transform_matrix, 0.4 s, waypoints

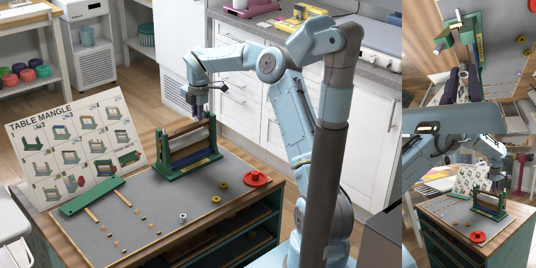R 673 -104 186, 0 0 -100, -100 0 0, 18. Base. Camera -482 772 1005, 68 -52 -52, -61 -79 -2
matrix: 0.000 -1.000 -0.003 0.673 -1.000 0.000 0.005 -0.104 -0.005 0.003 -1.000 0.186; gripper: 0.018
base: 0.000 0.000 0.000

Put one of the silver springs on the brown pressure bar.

matrix: -0.001 -1.000 -0.003 0.672 -1.000 0.001 0.005 -0.103 -0.005 0.003 -1.000 0.173; gripper: 0.015
